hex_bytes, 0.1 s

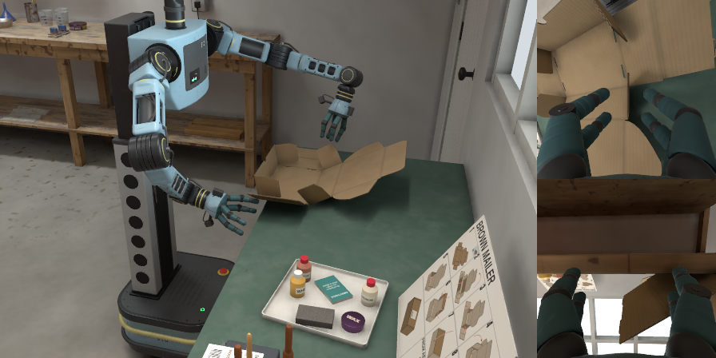R -58 847 1395, 93 25 -26, 27 0 96, 112, tips 19 -66 131, 19 66 131, -19 66 131, -19 -66 131. L 229 737 1774, -31 91 -27, 45 40 80, 42, tips 18 29 131, 19 -29 131, -19 -28 131, -19 29 131. Base. Camera 1619, 0 46 89, 100 -1 0

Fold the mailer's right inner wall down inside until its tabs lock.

8008008008008008000018008008008008008008008008008008008008008008008008008009F6800800800800800800800800800800800800800800800
